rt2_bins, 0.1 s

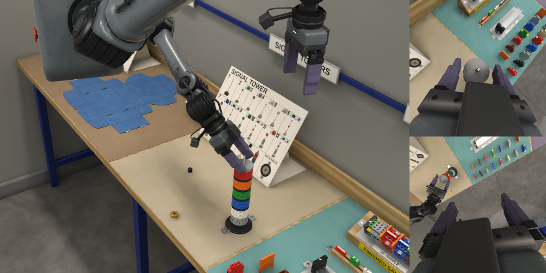R 446 -295 644, 0 0 -100, 0 -100 0, 94. L 431 -61 252, 55 -40 -73, -59 -81 0, 68. Base. Camera -47 -1212 1160, 24 80 -55, 96 -27 3

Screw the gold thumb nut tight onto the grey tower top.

0 128 128 128 128 128 128 0 126 130 128 128 128 128 71 128 128 128
